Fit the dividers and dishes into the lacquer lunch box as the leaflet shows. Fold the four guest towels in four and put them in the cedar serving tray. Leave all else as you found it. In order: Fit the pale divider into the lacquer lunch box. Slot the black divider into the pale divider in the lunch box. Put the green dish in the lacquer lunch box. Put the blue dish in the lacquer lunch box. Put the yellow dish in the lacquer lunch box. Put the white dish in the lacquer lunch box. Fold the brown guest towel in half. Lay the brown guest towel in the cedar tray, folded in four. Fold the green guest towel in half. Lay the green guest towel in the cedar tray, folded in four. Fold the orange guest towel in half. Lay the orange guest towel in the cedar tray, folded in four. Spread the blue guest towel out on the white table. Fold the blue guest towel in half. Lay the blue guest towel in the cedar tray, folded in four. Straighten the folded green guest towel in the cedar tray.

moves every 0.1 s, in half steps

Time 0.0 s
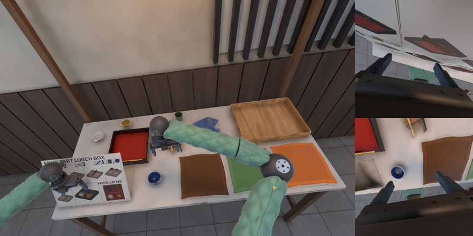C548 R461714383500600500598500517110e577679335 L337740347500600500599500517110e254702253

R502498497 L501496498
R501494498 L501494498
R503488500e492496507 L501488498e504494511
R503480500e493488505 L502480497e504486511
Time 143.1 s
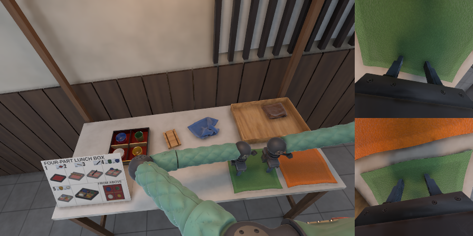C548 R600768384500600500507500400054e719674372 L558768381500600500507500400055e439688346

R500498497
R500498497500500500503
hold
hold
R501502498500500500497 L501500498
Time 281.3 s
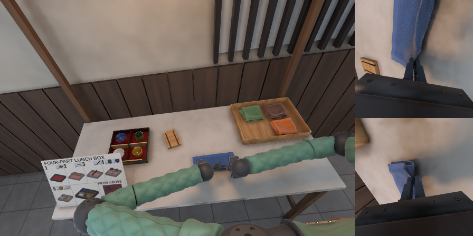C548 R549763384496587550507550414008e675706376 L507763381496586550506550414004e404676297

R503514480e486484514 L503516480509500502500
R503508487506500499500e486480517 L501508486
R502504494e491490508 L501502493503500500500
R502500497e495496503
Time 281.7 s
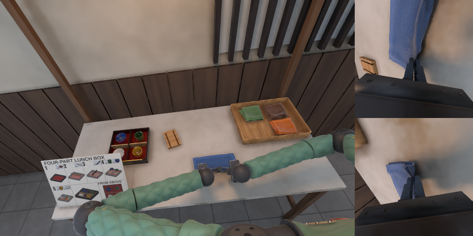C548 R549765382497585553507553415008e673703378 L507765379496585553506553415004e404678295

Re497500500
hold
R501496498500500500517 L503496500500500500520
hold
L501498498
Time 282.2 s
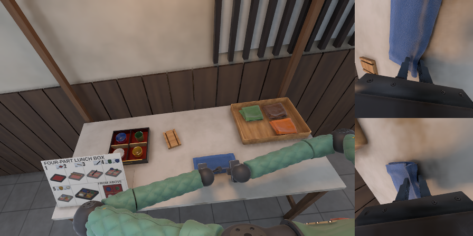C548 R549765382497585553507553415025e673703378 L507765379497585553506553415024e404678295

hold
hold
hold
R504496482e490482513 L504496482
R504494465499500502500e484468523 L503492467499500502500
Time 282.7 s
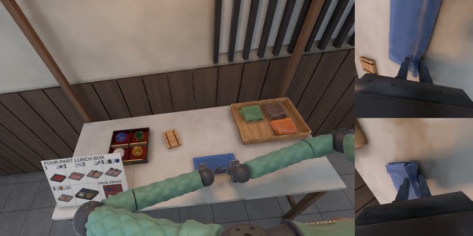C548 R549765380497585553507553415025e673701379 L507765378497585553506553415024e403678294

R503480457493496499500e488468521 L502478456493500502500
R505466455487490494504 L502464456486500499505
R506452467479484491500 L500452467478500498500
R503446477476480489507 L497446478476500499507
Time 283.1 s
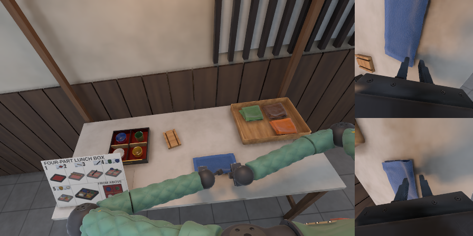C548 R550759372496589545514545412029e672695383 L507759369497589545506545411029e401673292

R497454490477478490500 L494452488477500500500
R491470498482474491500 L487466497481500498500
R487482507487470490500 L482476504486500499500
R484490510491466493505 L479482507490500500505
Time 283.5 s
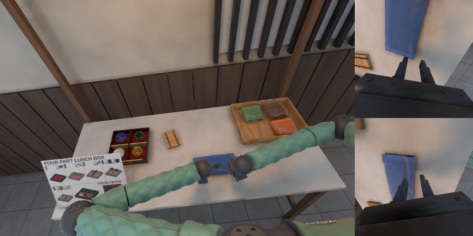C548 R548753372496595532534531411032e671687387 L504752369497595532507532405031e399667291

R483494512492466494500 L480486510490500500500
R483496515494468495500 L479488511491500498500
R482496514494466495500 L479488511493500499500
R483496512494466495505 L477486510492500501505
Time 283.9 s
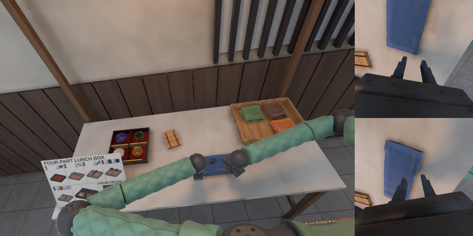C548 R544752375493596525557525421037e669681390 L499749371498597526507526404036e398664290

R482494514494466495500 L479486511492500501500
R482496514492466494500 L479488511491500498500
R483496515493466492500 L477488510491500498500
R483496515495468493504 L476488511492500501504
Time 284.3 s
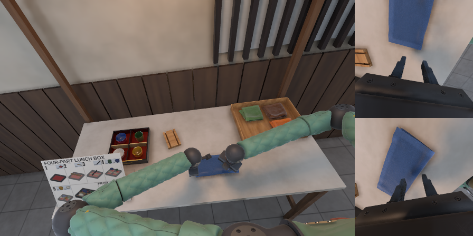C548 R539752378492598518576518437042e665675393 L493747374499598519507519402041e397661290

R484496513494468495500 L479486511492500501500
R482496514494466495500 L479486511493500499500
R483496515494466495500 L477488510493500499500
R483496512492466494505 L477488510492500501505
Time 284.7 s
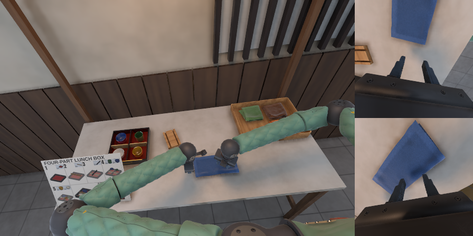C548 R535752382493599512590512457046e661670395 L488745377499599514507514401045e397659289

R484494513492466494500 L479486511490500500500
R484494513494468495500 L479486511491500498500
R484496513494468495500 L477488510493500499500
R483496515495466493505 L476488511492500501505e500492510
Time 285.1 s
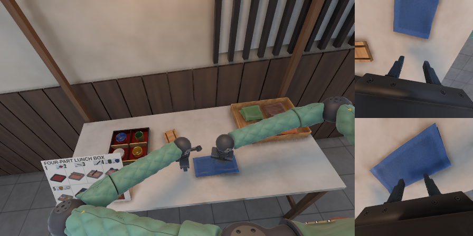C548 R532752385495600505598506480051e656666396 L483743379499600507507507400050e396657289

R483496515493466492500 L479486511492500501500
R484496513494468495500 L480486512493500499500
R491496511495474496500 L484490508493500499500
R495496506497482498500 L489490504
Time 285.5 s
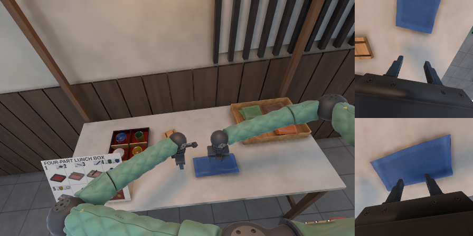C548 R528751388499600500600501503056e651663397 L478741382500600501507501400055e396655290

hold
R500496497500498500500 L501496498
R501496498
hold
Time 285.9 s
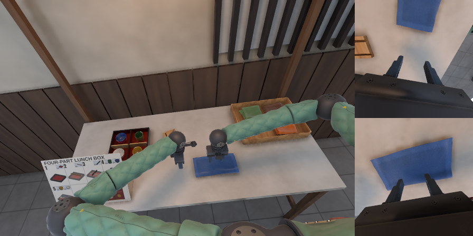C548 R528751389500600500600500506056e650663397 L478741382500600501507501400055e396655290

R501500498
R500508500
R499520502501498498500
R498534503
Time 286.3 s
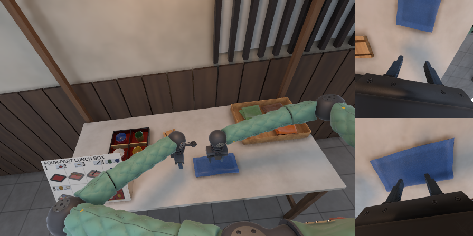C548 R527754389500600500600500507056e649664397 L478741382500600501507501400055e396655290

R495544506
R495548506500498500500
R494546508
R495538503
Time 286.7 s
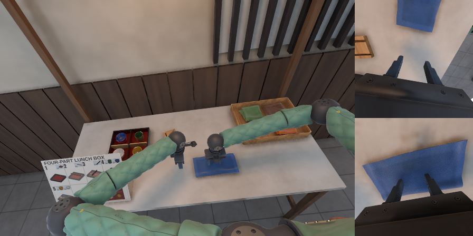C548 R526764391501600500600499508056e646670396 L477741382500600501507501400055e396655290

R499524502
R500508500
hold
hold
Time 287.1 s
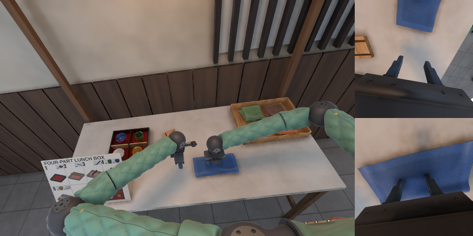C548 R525767391501600500600499508056e645672395 L478741382500600501507501400055e396655290

hold
R501500498
R501502498
R501504498
hold
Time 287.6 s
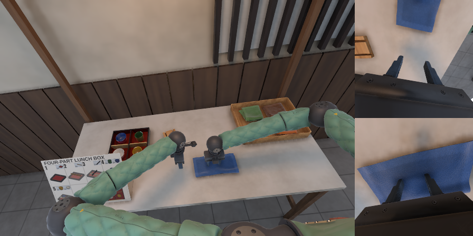C548 R525768391501600500600499508056e645672395 L478741382500600501507501400055e396655290

R502502497
hold
hold
R501504498
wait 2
R502502497500500500490
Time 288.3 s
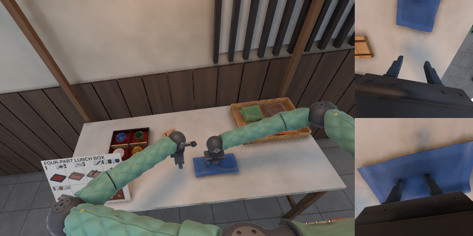C548 R525768391501600500600499508056e645672395 L478741382500600501507501400055e396655290

R502504497500500500490
R503504500500500500490
R504502498500500500503
R504504498502500501494
